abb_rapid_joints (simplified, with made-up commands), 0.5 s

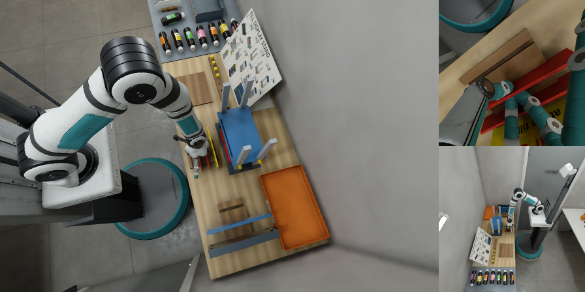R joints -6 49 123 -2 8 7, 437 40 36, -2 -1 -100, 100 1 -2, 4, tips 0 -11 147, 110 -35 132, 7 8 147, -6 7 150, -113 -36 129. Torso joints 838. Base. Camera 433 -253 1026, 11 29 -95, 96 -26 3
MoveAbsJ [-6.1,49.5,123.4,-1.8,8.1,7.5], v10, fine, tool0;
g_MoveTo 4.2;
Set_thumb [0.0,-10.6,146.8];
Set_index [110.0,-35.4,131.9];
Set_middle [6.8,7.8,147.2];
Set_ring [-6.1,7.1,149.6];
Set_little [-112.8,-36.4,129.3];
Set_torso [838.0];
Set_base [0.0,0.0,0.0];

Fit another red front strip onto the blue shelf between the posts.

MoveAbsJ [-6.2,43.8,126.0,-1.3,11.2,7.1], v80, fine, tool0;
g_MoveTo 18.7;
Set_thumb [0.0,17.8,126.3];
Set_index [100.9,-32.6,139.4];
Set_middle [-9.7,-13.9,127.7];
Set_ring [10.1,-14.1,127.5];
Set_little [-101.9,-32.8,138.4];
Set_base [-0.1,0.1,0.0];
